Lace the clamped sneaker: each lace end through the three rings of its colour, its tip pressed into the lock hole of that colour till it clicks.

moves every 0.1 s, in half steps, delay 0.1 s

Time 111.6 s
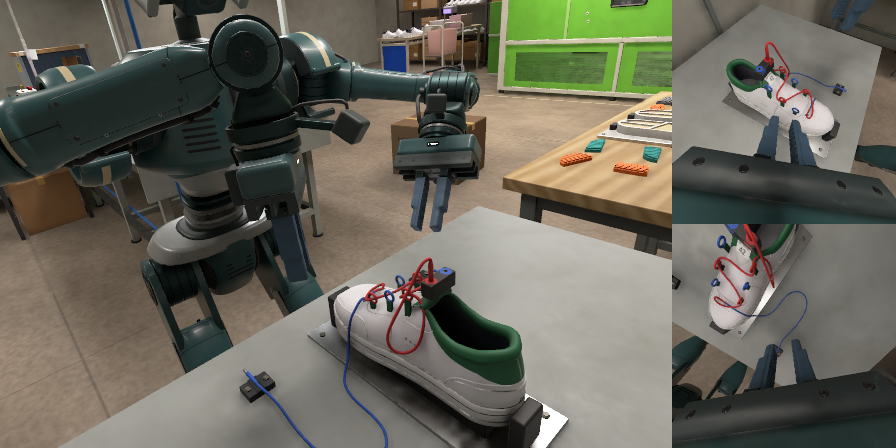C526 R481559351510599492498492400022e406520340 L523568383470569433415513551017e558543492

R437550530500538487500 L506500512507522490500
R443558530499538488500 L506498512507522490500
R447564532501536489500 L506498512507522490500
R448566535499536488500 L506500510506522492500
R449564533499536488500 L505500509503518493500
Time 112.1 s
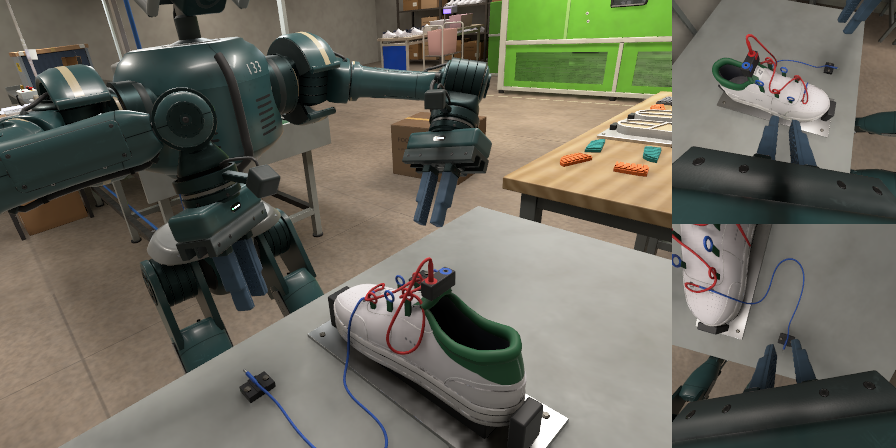C526 R465574359518597486464493407022e387528339 L524568386464575445429517569017e558541490

R450564531499536488500 L504500506503512495500
R457570526499536488500 L503500504502506496500
R465572521499536488500 L502500501
R479564512499530488500
R491552505500524491500 L500502500502500501500
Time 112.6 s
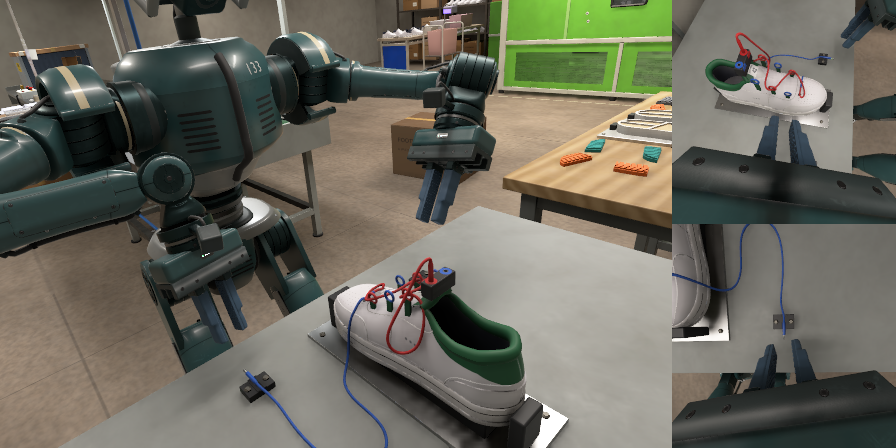C526 R454592366523595478436498423022e376537341 L525567388463577449436518574017e558541488

R497534501500516496500
R500518500 L500500500
hold
R500502500500500500500
hold
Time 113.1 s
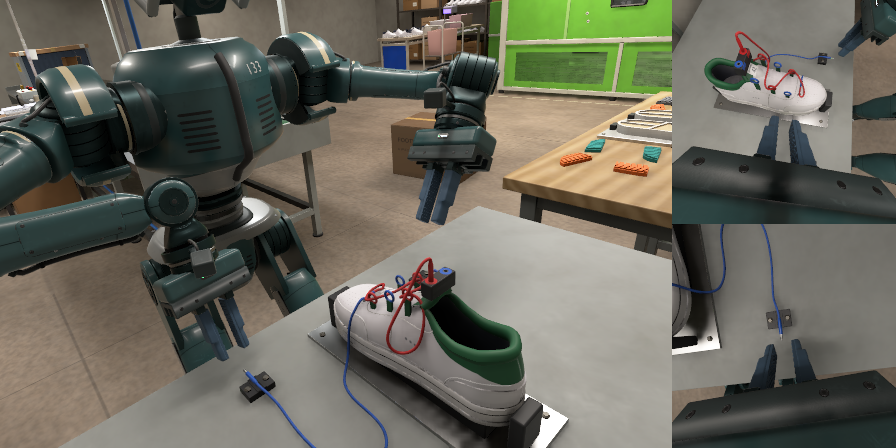C526 R454598366524594475429500430022e375542342 L525567388462578450436517575017e558540488

hold
R503506499500504500500
R505516498500508500500
R507526499500510500500
R508530497498510499500
R508528497499508497500
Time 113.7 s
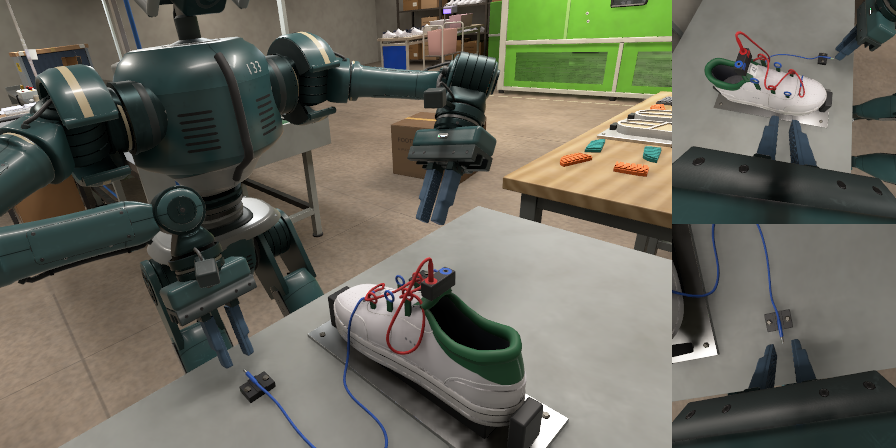C526 R455602366523594474425500434022e377544342 L525567388462578450436517575017e558540488

R505522498
R501514498
R501508498
hold
hold
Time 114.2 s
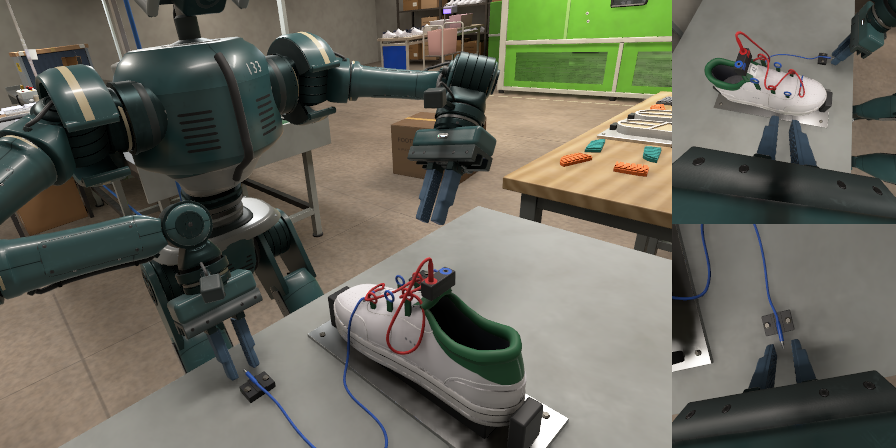C526 R456607365523593473423501436022e378547342 L525567388462578450436517574017e558540488

R500500500500500500478
hold
hold
hold
hold
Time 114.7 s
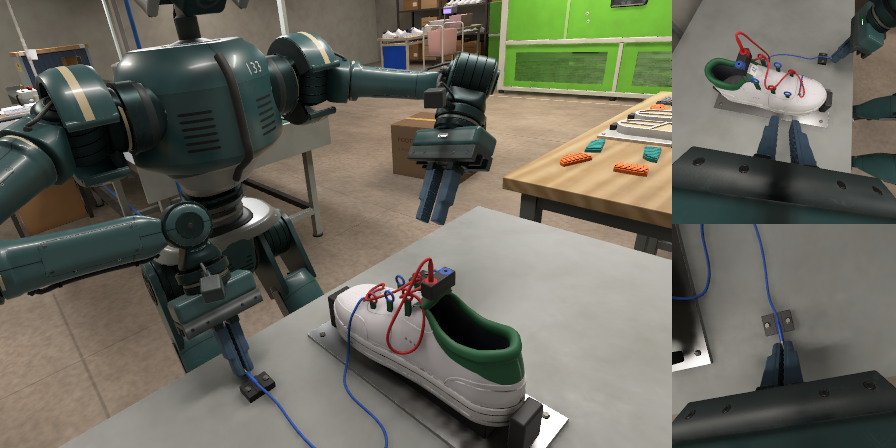C526 R456607365523593473423501436003e378547343 L525568388462578450436517574017e558540488

hold
R499492502 L498500499500504500504
R500482504499498502500 L495500497500506500500
R505468504498494504500 L490502497501510503500
R512458508496486503500 L488502497503512504500
R522452510493476505500 L487502496505514504500
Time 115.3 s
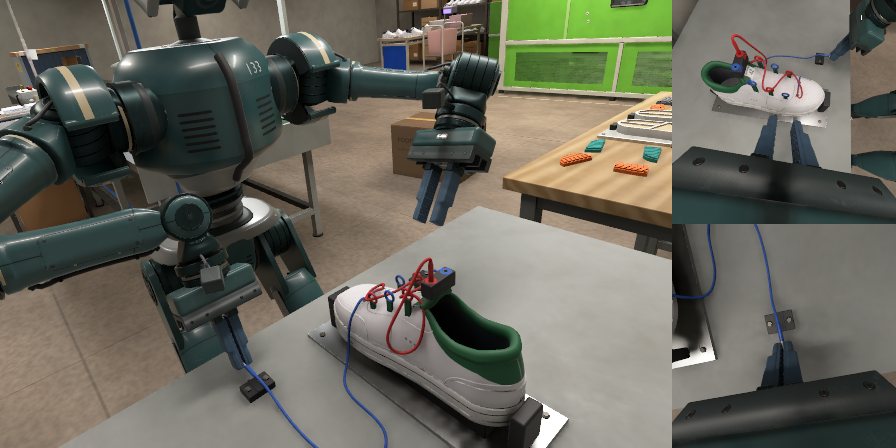C526 R456603366522594473424499435002e379546342 L524568387460577451439516577021e558541487

R530448512492470507500 L485500495505516504500
R536448513491466509500 L485502495504516506500e499496479
R539450512489464508500 L485502495502516505500e498496477
R539450512489464508500 L484502497503516504500
R539448512489464508500 L484502497505516504500
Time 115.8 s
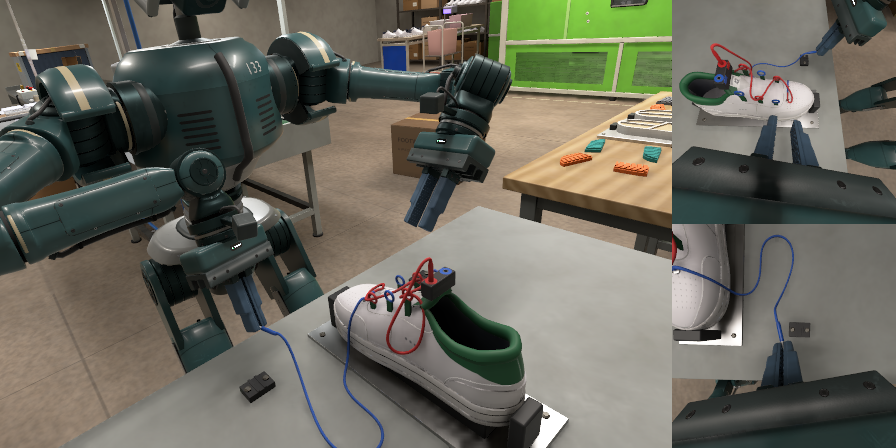C526 R464590369524593472445489417002e390540339 L520568386450577460450511586021e557541481

R538448514489464508500e550460497 L487502496505516504500
R538450514489464508500 L487500496503516504500
R540456513491464509500 L485500495503514504500
R544464514491464509500 L485502495505514504500
R552476516489464508500 L487502496505516504500
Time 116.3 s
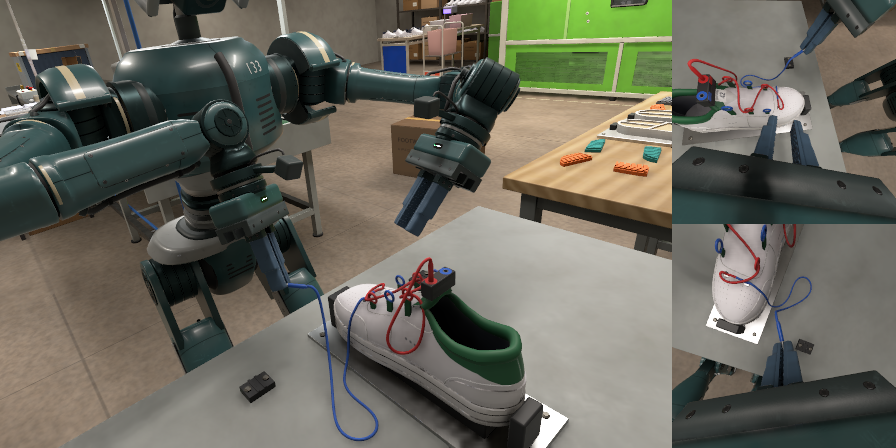C526 R474576373526592472477477405002e403531339 L516568385442576471462507592021e556542474

R558488519489464508500 L487502496504516506500
R561494520489464508500 L484502497502516505500
R559496521490464506500 L484504497503514504500
R553496519492468507500 L482508496504510502500
R544498514493474505500 L478512494504508502500
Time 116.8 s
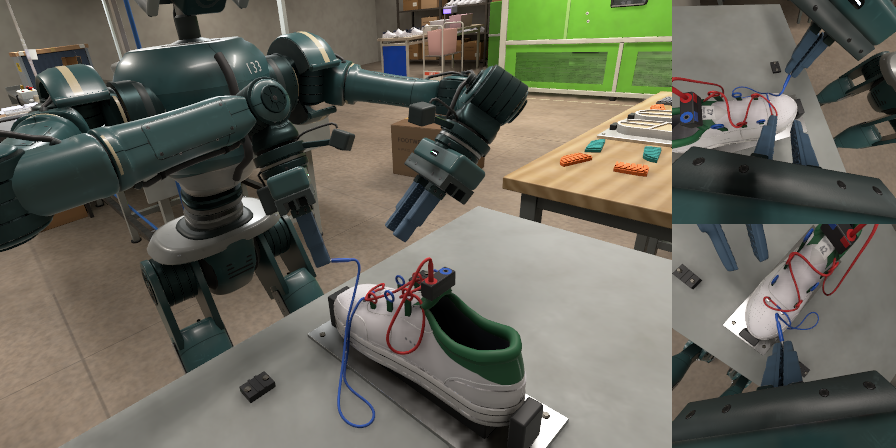C526 R489573378527592472511468406002e418527342 L512569384435574482475502597021e554543467

R529498509494484504500 L474518494
R515500505497492501500 L472520493
R505500503500496500500 L472518493
L476516495
L484512497
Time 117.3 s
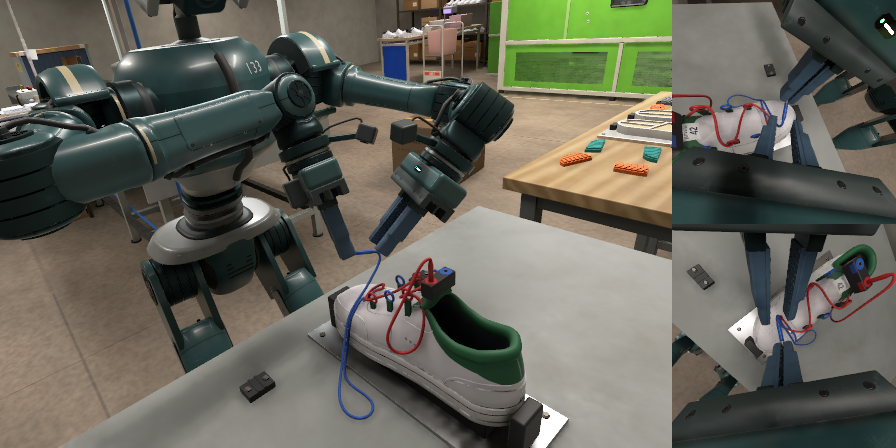C526 R496572380528592472525465410002e425526344 L505573382434574486479500598021e552545464

L492506498
hold
hold
L498502499498500504500
L496504498
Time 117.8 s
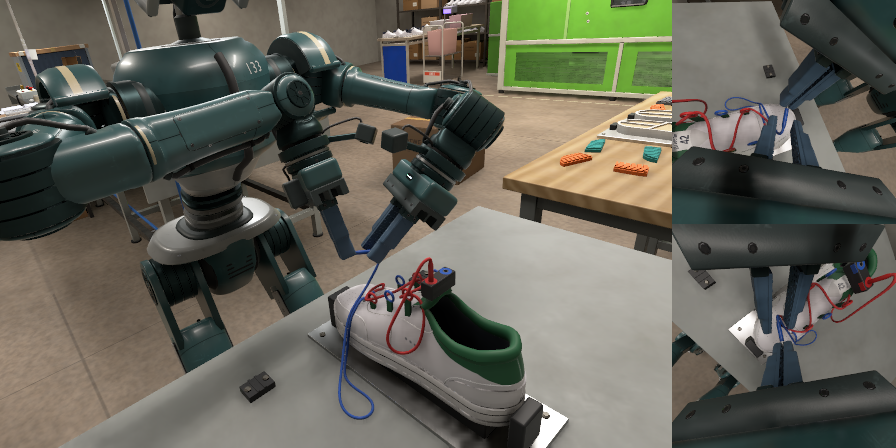C526 R496572380528592472525465410002e425526344 L503575382434574485479500598021e552546463

L498504499500500504500
hold
hold
hold
L500500500500500500480
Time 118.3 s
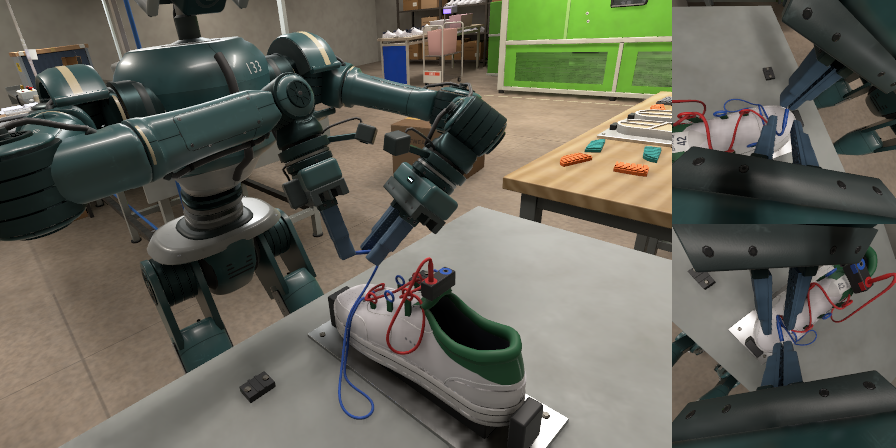C526 R496572380528592472525465410002e425526344 L502576382432572485479500598021e551547463

hold
hold
hold
hold
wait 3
R500500500500500500513
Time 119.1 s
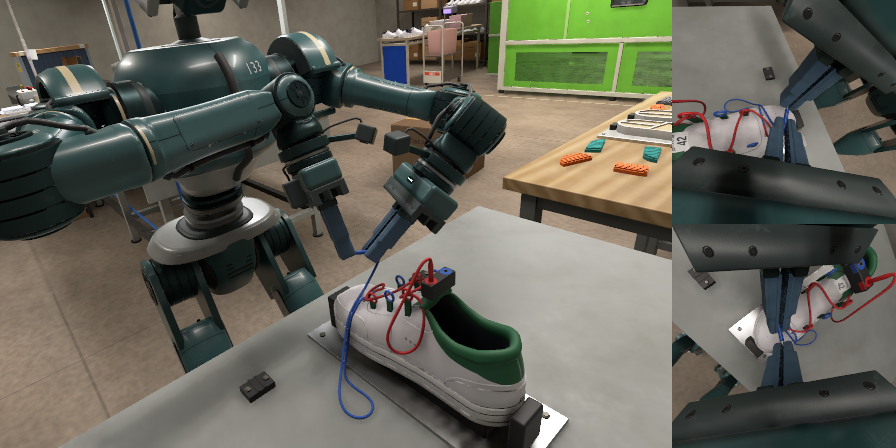C526 R496572380528592472525465410002e425526344 L502576382432572485479500598004e551547463

hold
hold
hold
R498496499 L502500501498498499500
R494492499 L506502501496492500500
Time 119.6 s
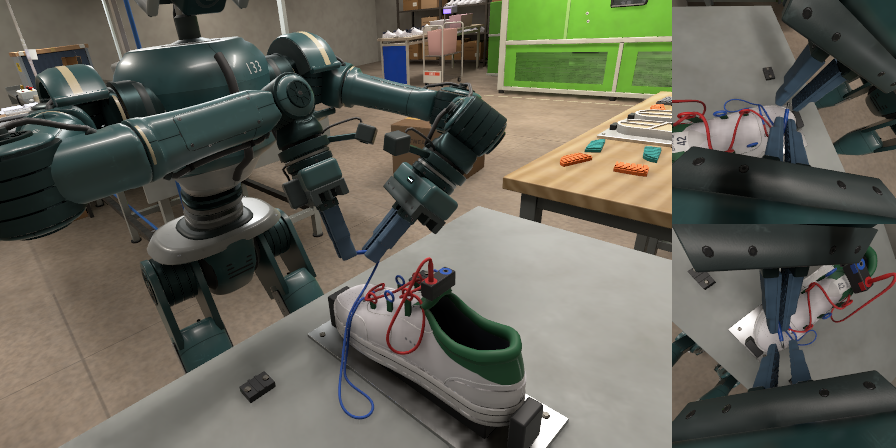C526 R496572380528592472525465410015e425526344 L502576382432572485479500598004e551547463

R490490497498496499500 L513504500494484504500
R494490495497488501500 L523506502490476506500
R503492488496480500500 L530508503488470507500
R516496485494474499500 L532510502485466508500
R524502483494470499500 L533510500485466508500
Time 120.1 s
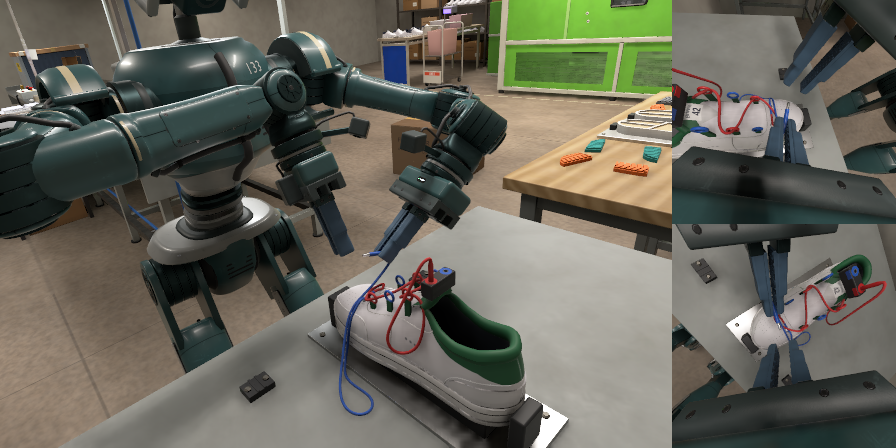C526 R495570378532591473534463414015e422524343 L508577382434567466460507591004e554550473

R527504482493468501500 L535510501485466508500
R527508482493466501500 L533512500488468507500
R526512483492466498500 L529516499488470506500
R523514484492468498500 L523522493491478505500
R523514484494470499500 L517530488495488502500
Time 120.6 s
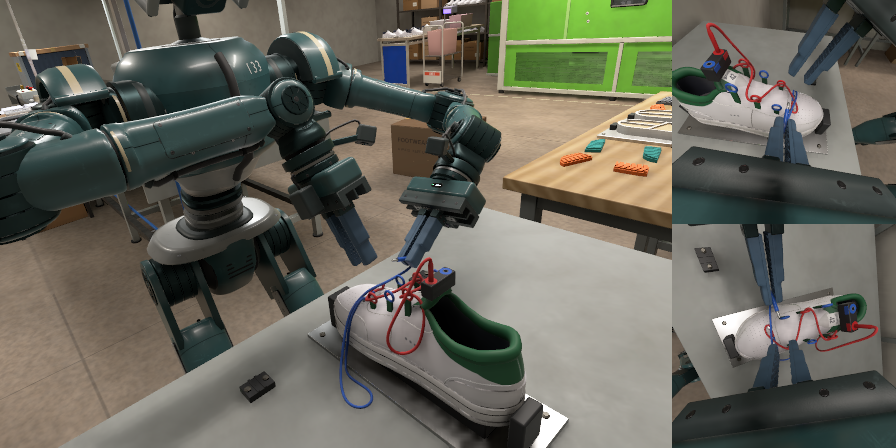C526 R502572374539589477558457430015e419525342 L516581382444558440435514575004e555554489

R519512487496474500500 L511530485
R513510491496480498500 L503524488
R507506495498488499500 L502514492
L499506497500500500500
R502500501
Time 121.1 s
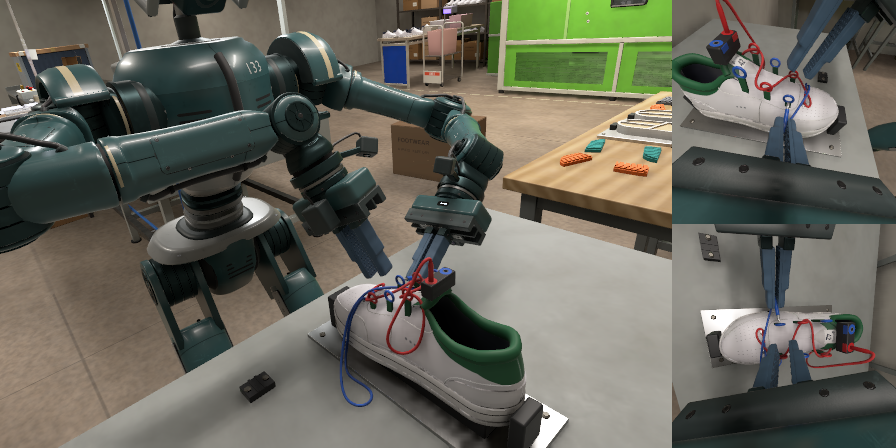C526 R506574371543588482569455444015e418527342 L518587379446556438432514572004e553557489

hold
hold
hold
R504504502 L499498497
R508510502498500499500 L496496494
R513518502 L492496489
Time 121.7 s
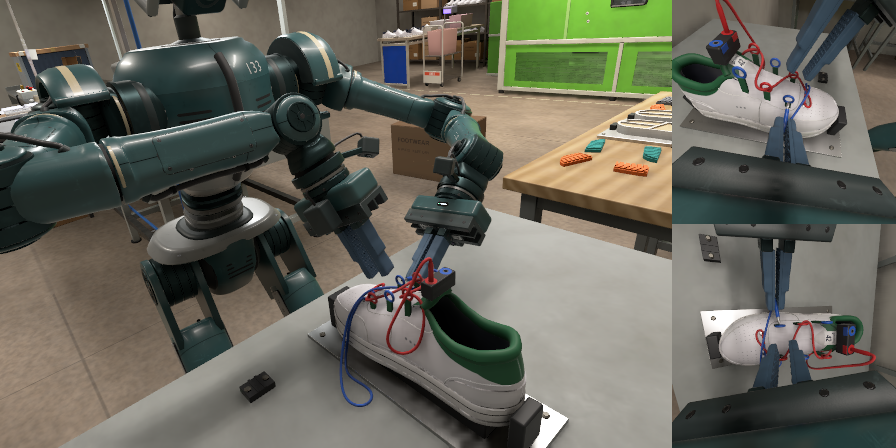C526 R506575371543588482569455444015e418527342 L518586379446556438432514572004e553557488

R515522501 L488494488
R513522502 L487494489
R511518501 L488494492
R507510499 L492496494
R503506499
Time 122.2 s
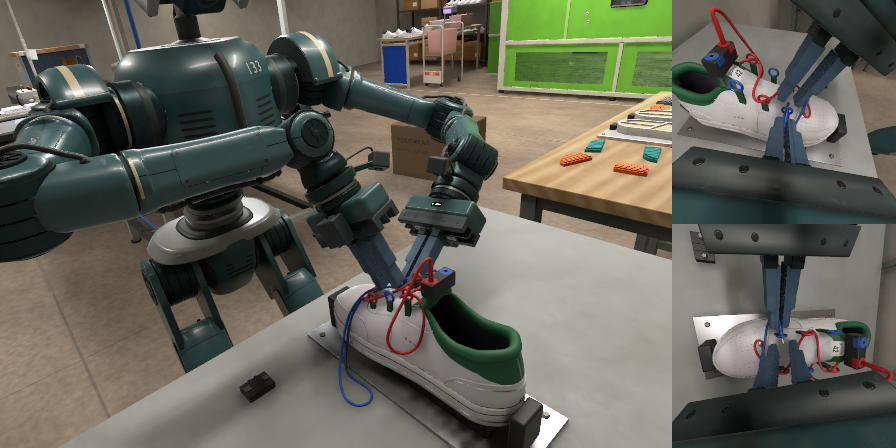C526 R510580372543588481569454444015e421530343 L515585376446556438432514572004e553557486

hold
hold
R500498500500500500485
hold
hold
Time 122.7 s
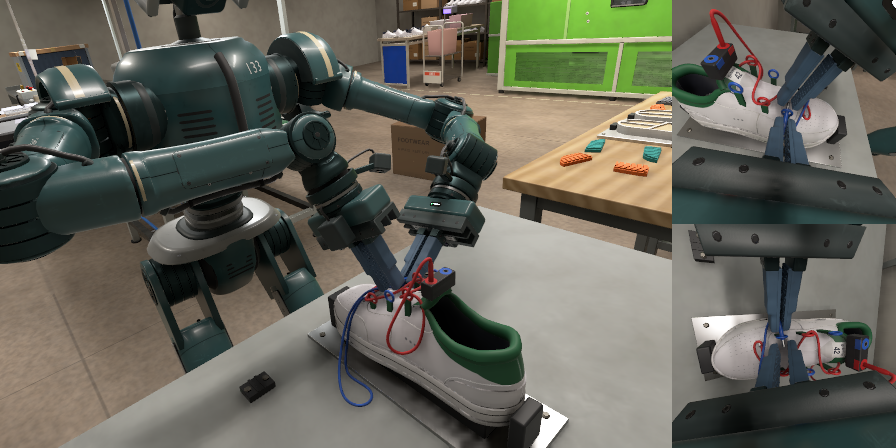C526 R510580372543588481569454444008e421530343 L515585376446556438432514572004e553557485

hold
hold
hold
L500500500499498502511
hold
L500500500500500500500
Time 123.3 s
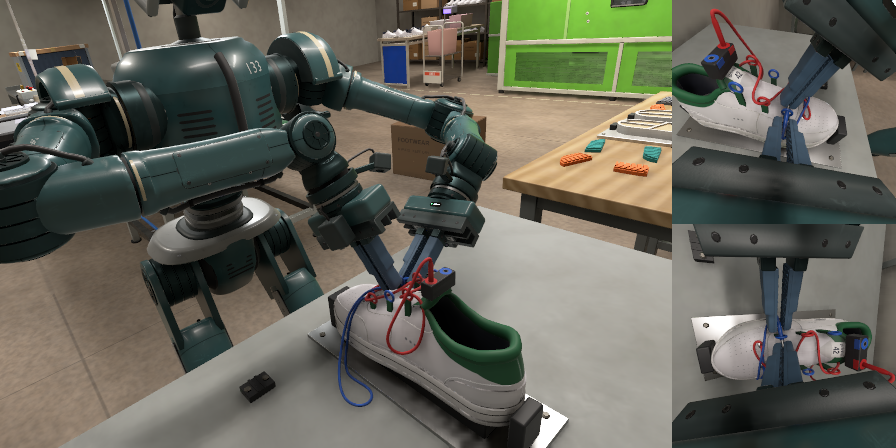C526 R510580372543588481569454444002e421530343 L515585376446556437432514572013e553557485

hold
R499500497 L502496501
R495498496496498503500 L503492504
R489492490493498505500 L505484507
R483484485489498510500 L509474509504500497500
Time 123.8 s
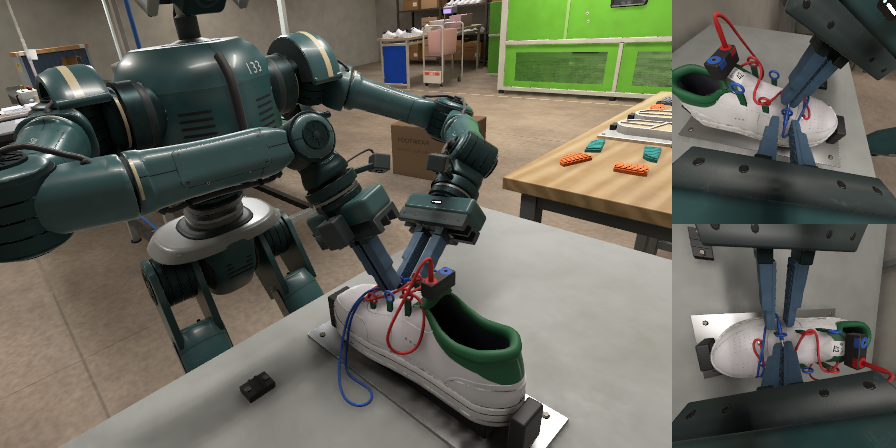C526 R509580371542588480570454445002e421530343 L515584377446556438432514572015e553557486

R480480482491500509500 L506466505507500495500
R481478480496500503500e483478494 L498464495510498489500e507484495
R484478481507500495500 L487464485514498485500e510458460
R492478485519500484500 L482464478518500482500e510446447
R495480487524502478500 L483472476517500484500
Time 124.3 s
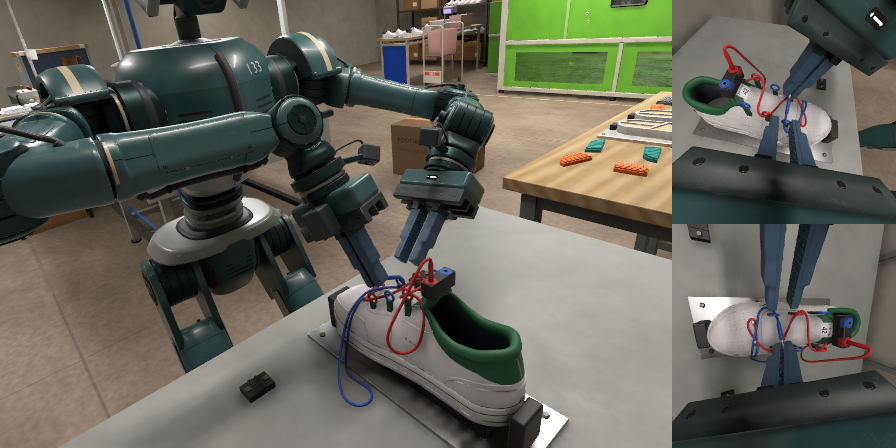C526 R505574367541589479571454446002e417526342 L515575376452566442433514572015e555550482

R497482488523502480500 L481488475512500488500
R499486493519502484500 L482500478506500492500
R500492496511500490500 L483508481
L487512485
L491510491
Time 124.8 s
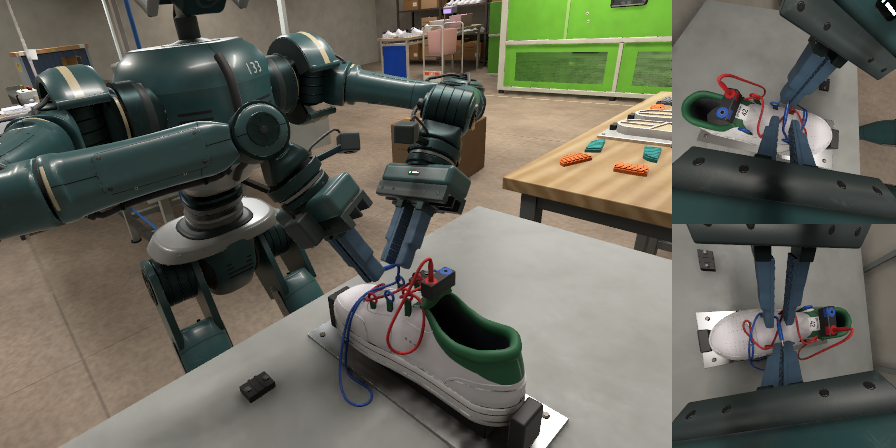C526 R504571364553584493564454438002e405529339 L510573370457574447434514574015e555544470

hold
L498502499
hold
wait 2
L500500500500500500485
hold
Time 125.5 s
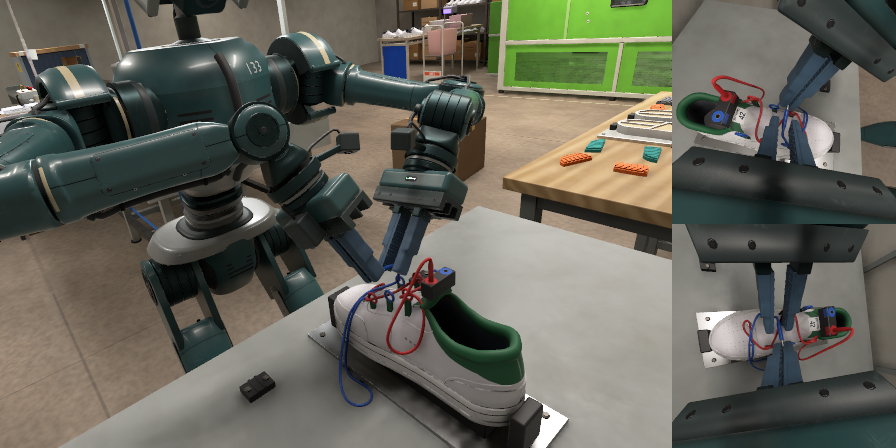C526 R504571364553584493564454438002e405529339 L509574369457574447434514574015e554545469

hold
hold
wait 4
R500500500500500500513
hold
hold
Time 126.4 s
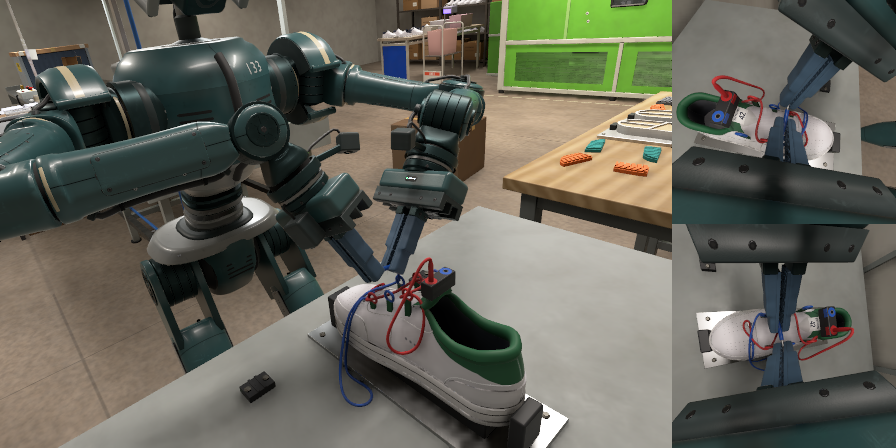C526 R504571364553584493564454438005e405529339 L509574369457574447434514573004e554545469

hold
R498498499
R493494497 L503500499501500498500
R486490491505500498500 L503500499502500492500
R481490484513500495500 L505498498502500483500
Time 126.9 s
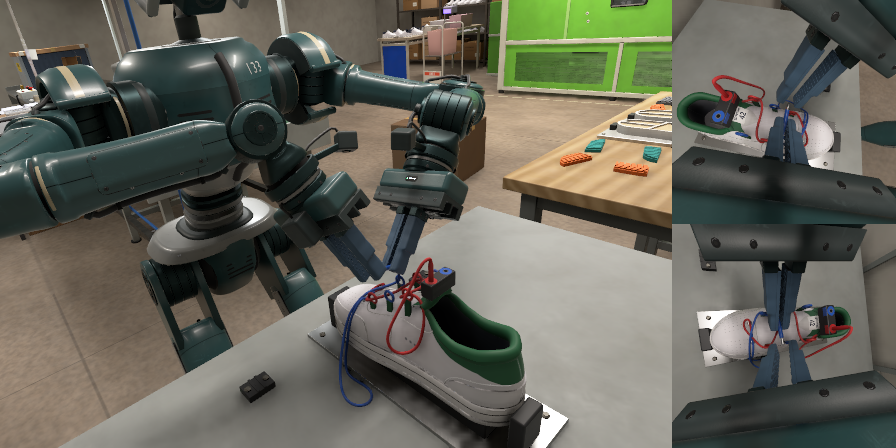C526 R503570364553584493564454438015e405529339 L510574369458574448434515574004e554545469

R481494480521500492500 L506498496504500473500
R484500477528498491500 L510498494505500467500
R491506478534498490500 L510498494507502463500
R496512480536498489500 L512498494506502461500
R499518484536498489500 L512498494506502461500
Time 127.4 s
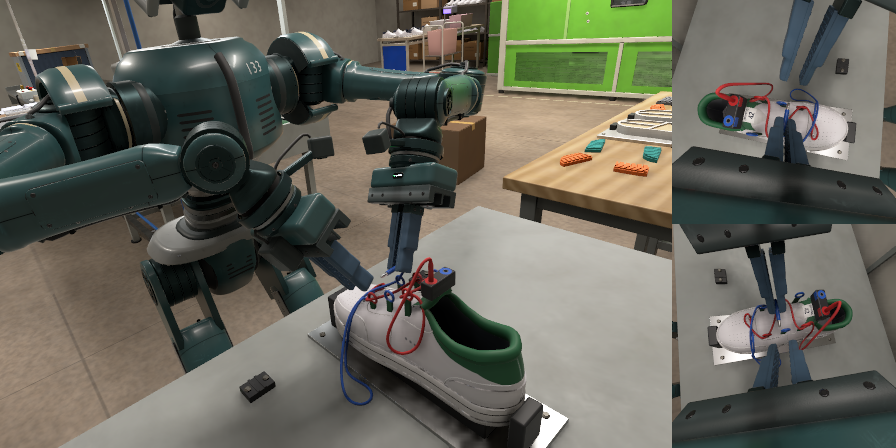C526 R499570358560579513561466429015e393533338 L512574368479585451441529575004e554538464

R502522487536498489500 L514498493505500462500
R503522490535500488500 L512498494506500465500
R503520493531500491500 L510502494505502467500
R503514495521500492500 L509506495503502475500
R501510498511498496500 L505512498502500486500
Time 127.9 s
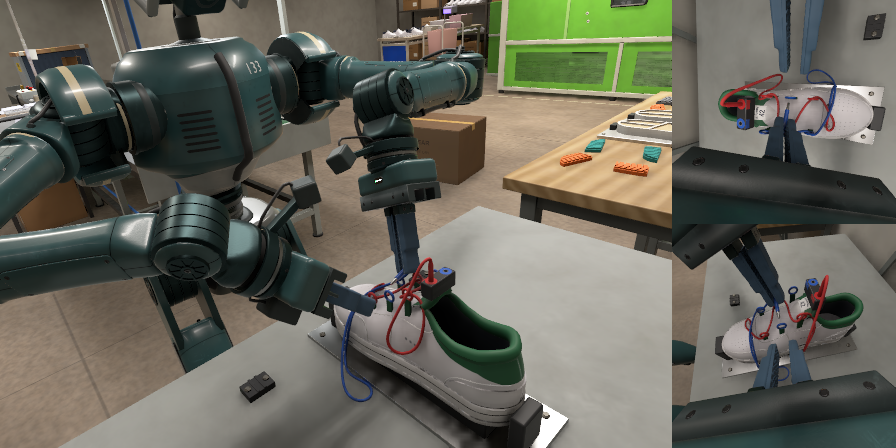C526 R500575355566565536560483422015e388543340 L514574366507589455454543577004e550530455

R501504498504500500500 L502514501501500494500
R500502500502500501500 L500510500
hold
hold
R500500500
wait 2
R504502502 L497502496
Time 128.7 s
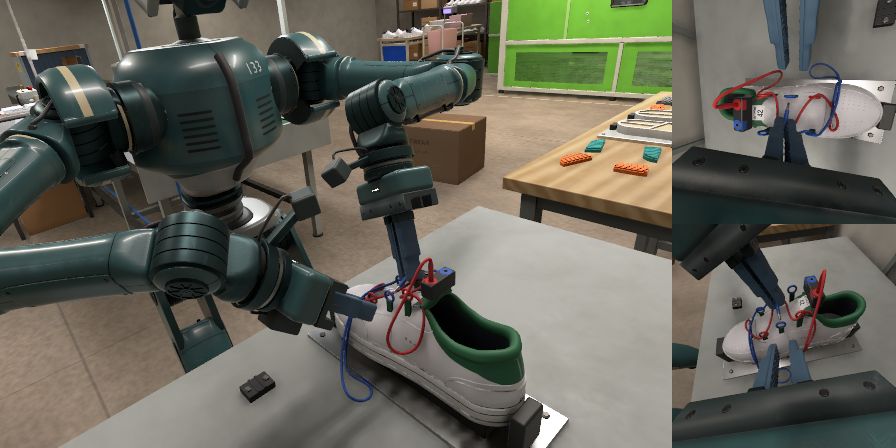C526 R500576355567563539560485421015e388545340 L515576366511589455456545578004e550530454

R508504506 L494504495
R515506510 L489506490
R519508511 L485506489
R519510511 L484506488
R517510510 L487506489
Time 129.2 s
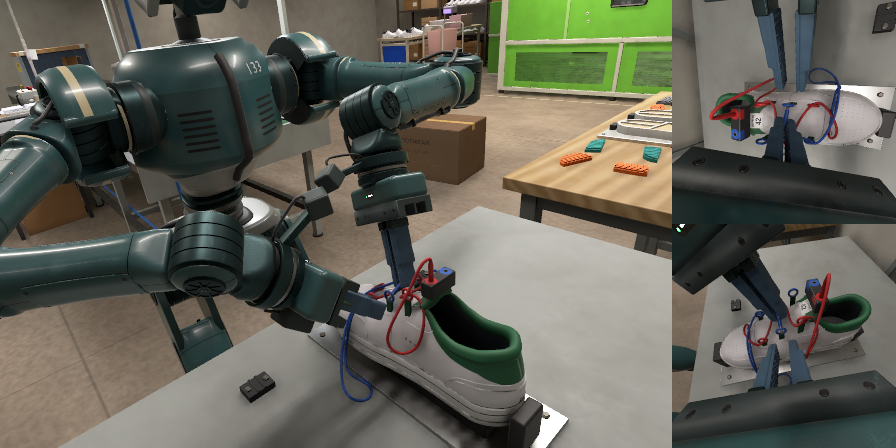C526 R503577357567563539560485421015e391546340 L512577364511589455456545578004e548531451

R512508508 L491504491
R506504505
R504502502 L498500499
hold
hold
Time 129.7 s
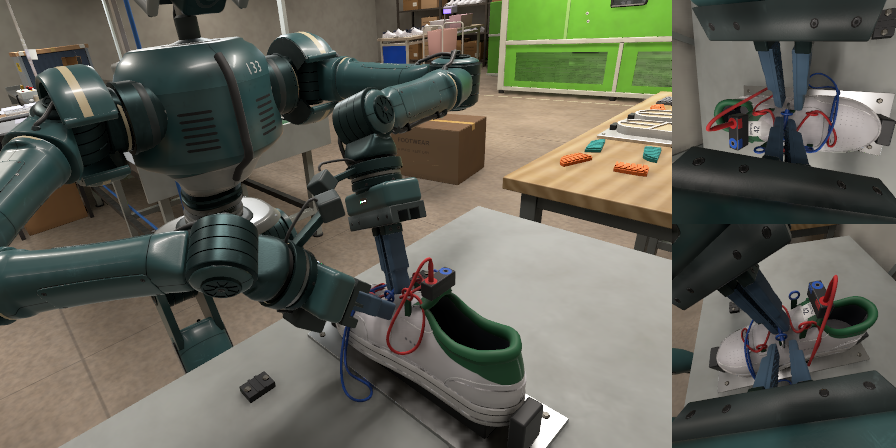C526 R505579359567563539560485421015e393547341 L511578362511589455456545578004e547531449

R500500500501498498485
hold
R500500500500500500500
hold
hold
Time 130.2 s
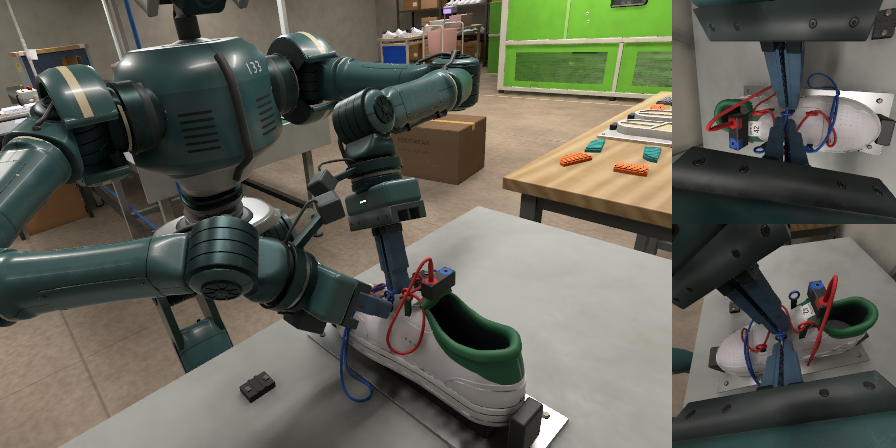C526 R505579359567563539560485422003e393547341 L511578362511589455456545578004e547531449

hold
hold
hold
L500500500500500500511
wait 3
R496500498 L500498500
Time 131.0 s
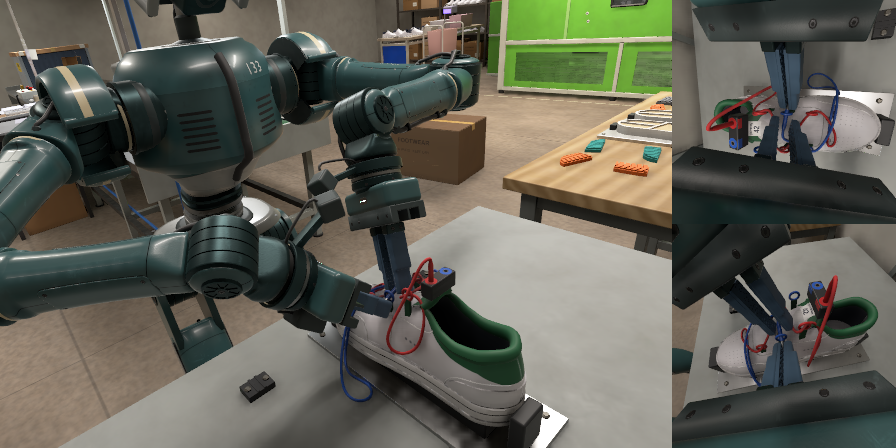C526 R506579359567563539560485422002e393547341 L511578362511589455456545578015e547531449

R494502495 L500492504
R487506489 L500482509499500502500
R481508484499500502500 L500474513496500503500
R479506483497500505500 L501472512493500510500
R482498482492500512500 L499474506488502516500
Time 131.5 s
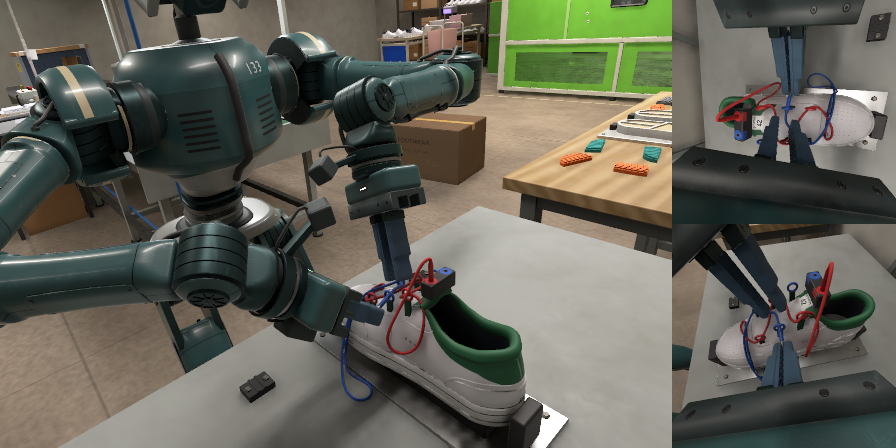C526 R502580356566564539560485422002e391547341 L511574364510588454455545577015e548530451

R485488484485500517500 L500480500482502523500
R490476489480500524500e525450490 L499482493478502527500
R497468492477500529500 L498484490476502531500
R505462494477500529500 L500482491476500531500
R510462498478500527500 L501486489477500529500
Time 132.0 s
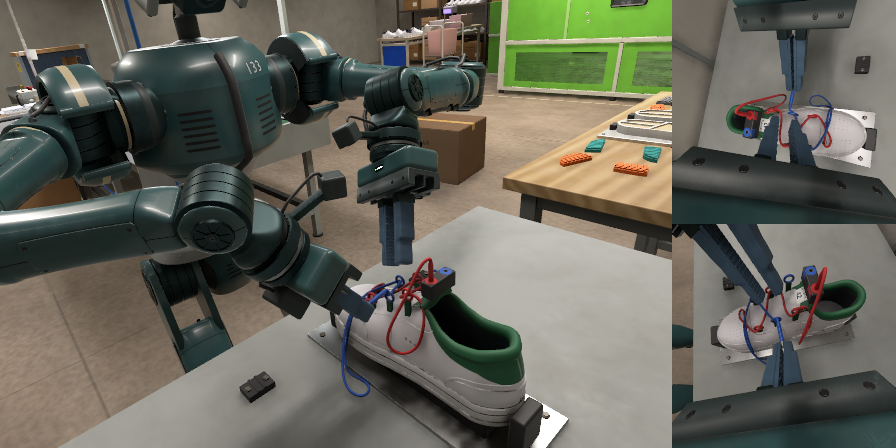C526 R500575353552581528563485424002e395538339 L511568363489578439445547569015e553535461

R513462502480502524500 L497490488482502524500
R513468502482502518500 L493500483487502518500
R510480503488500512500 L491506478491500509500
R504490500495498506500 L489512477
L491512482
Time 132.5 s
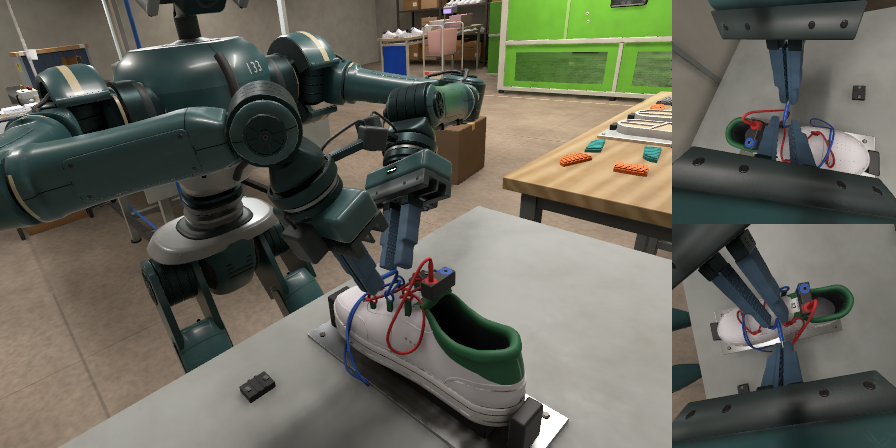C526 R503567353537592514565485426002e407527339 L509568359477567429438546564015e554542466

R500500500500500500500 L494508490
hold
hold
hold
L500500500499500502485
hold
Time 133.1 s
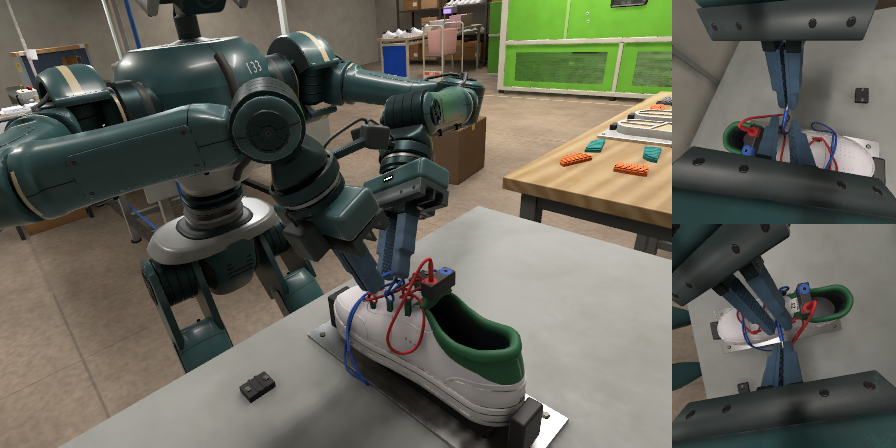C526 R503567353537592514565485426002e408526339 L508569357477567429438546564015e553543463

L500500500500500500500
Le501492498
hold
hold
R502498501500500500510
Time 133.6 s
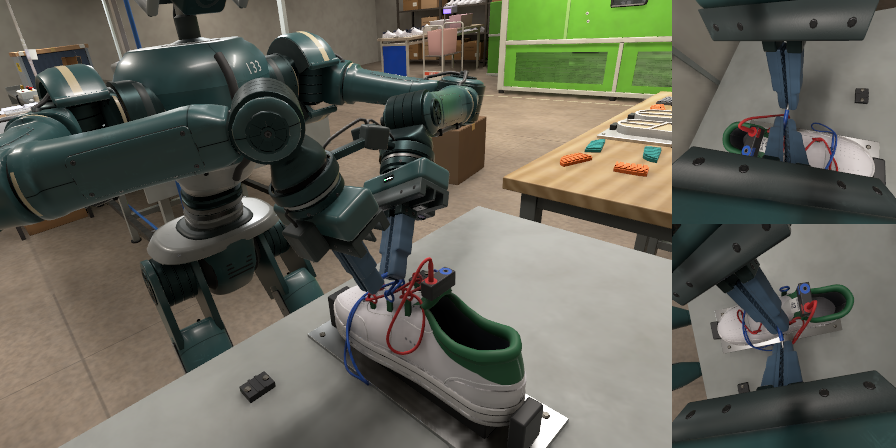C526 R503567353537592514566485426002e408526339 L508569357477567429438546563004e553542464

hold
hold
hold
R498500499 L502500501
R495496496 L509500504502502505500
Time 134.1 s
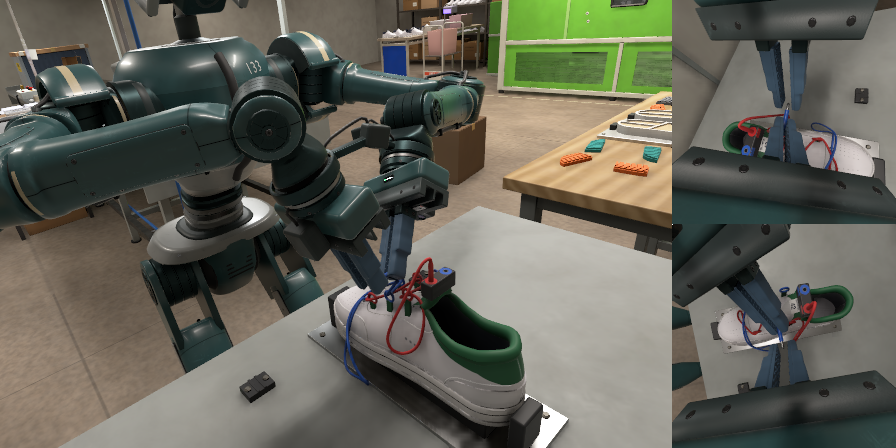C526 R503566353537592514566485426012e408526339 L508569357477567429438546564004e553542464

R492492494 L519498511504506511500
R495488496494502499500 L534496521507512519500
R502488501487502498500 L546494529508516524500
R514490509483502498500 L553496537509518528500
R525494517479502499500 L553500541509518531500
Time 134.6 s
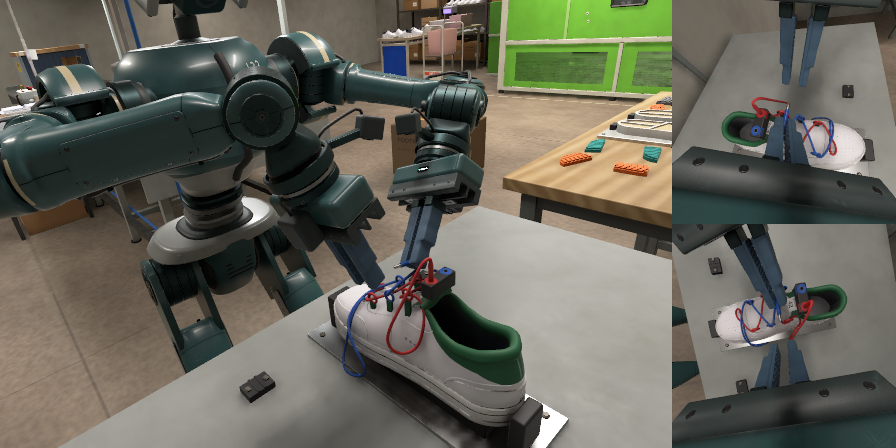C526 R502564353538592509565480426012e407525339 L516568362461566436438533571004e554543469

R531498519477502498500 L548504539508516530500
R532500522477502498500 L541510531506516525500
R532506522477504498500 L532522516505512518500
R531508519477504498500 L521530499504506511500
R529510518478502496500 L512534488
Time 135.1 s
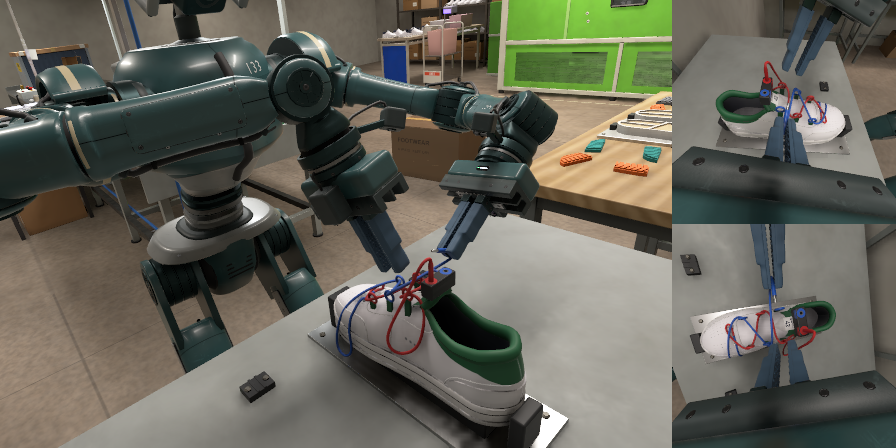C526 R510564358539591488562464430012e416521342 L528572370439558446443515581004e554548474

R524508516481502498500 L507532486
R516504512487502498500 L505524489
R510502507492502498500 L501514494
L499506497
hold
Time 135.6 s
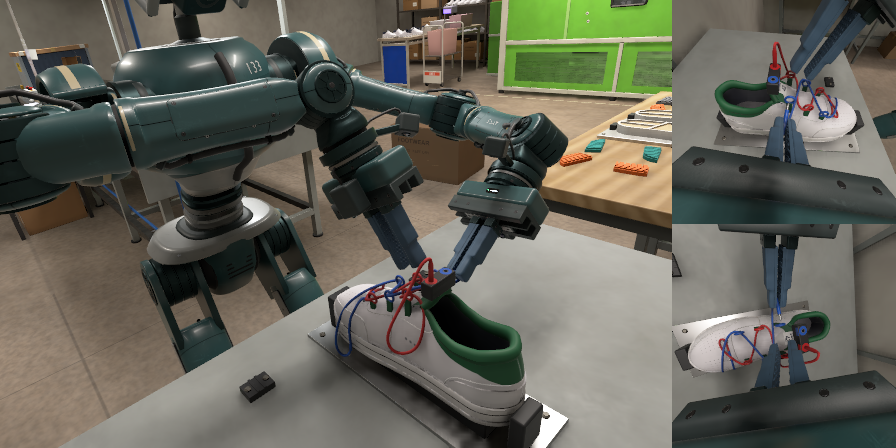C526 R515566361541588476560454435012e423519344 L529578367439558446443514581004e553551471

R500500500
hold
L500500500
R502504501
R504506500 L498500499
R507510499499498502500 L496500498
R509514500 L495500497
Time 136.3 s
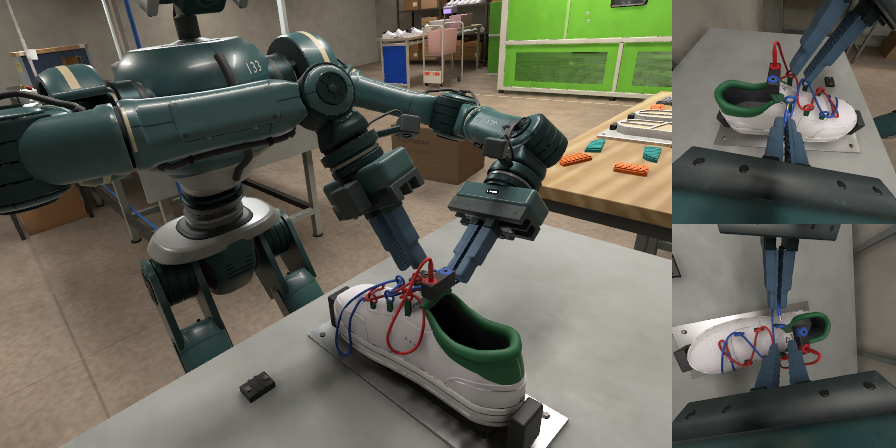C526 R515566361541588476560454435012e424519345 L529578367439558446443514581004e553551471

R509516500 L491498496501500498500
R509516500 L487496494
R510516498 L485494490
R510514498 L486494491
R509510500 L490496493
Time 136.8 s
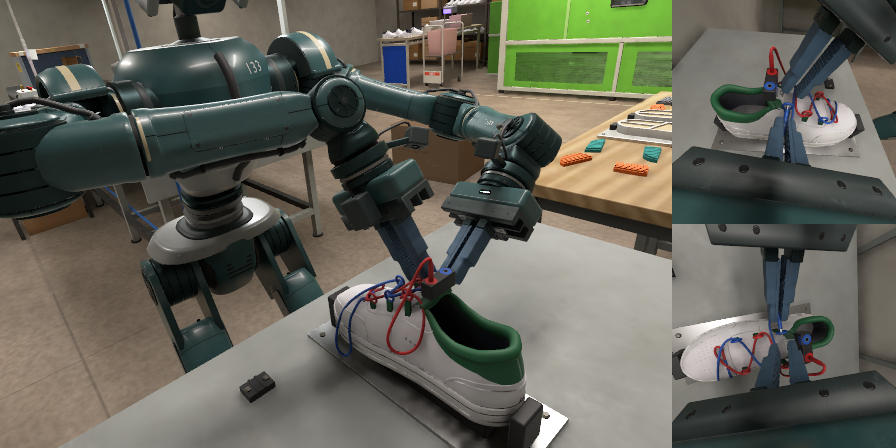C526 R518570361540588476561454435012e426521345 L526577366439559447443514581004e552551470

R506508501 L495496497
L498498499
hold
R501500498500500500488
hold
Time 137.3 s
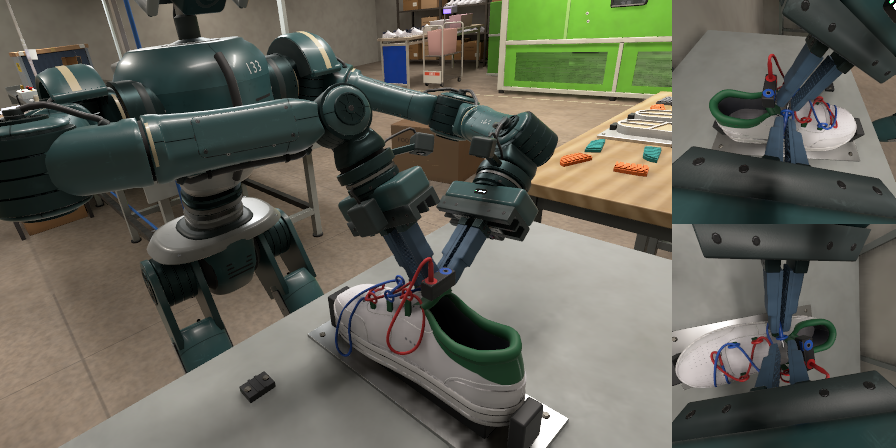C526 R519572361540588476561454435012e427522346 L525577365439559447443514581004e552551469

hold
hold
hold
hold
L500500500500502500511
hold
